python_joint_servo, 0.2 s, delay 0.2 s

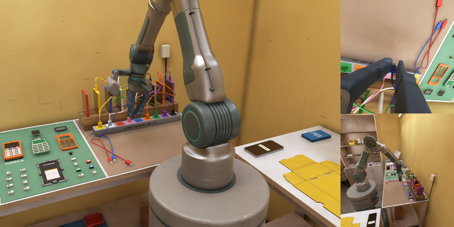R joints -22 24 117 14 37 -10, 463 218 100, -1 16 -99, -35 92 15, 14. Torso joints 171. Base. Camera -764 212 622, 91 -11 -39, -11 -99 3
arm.servo_j([-0.390, 0.411, 2.043, 0.252, 0.643, -0.169])
arm.gripper.move(0.014)
torso.move(0.171)
base.move(0.000, 0.000, 0.000)

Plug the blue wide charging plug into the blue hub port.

arm.servo_j([-0.342, 0.424, 2.072, 0.223, 0.382, -0.242])
arm.gripper.move(0.000)
